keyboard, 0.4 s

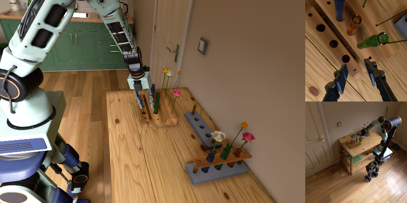R 15 533 713, 27 96 9, 95 -25 -18, 45. Base. Camera 1491, 5 58 81, 100 -9 0

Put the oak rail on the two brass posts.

> a25 f8 w46 k5 q14 j1 z10
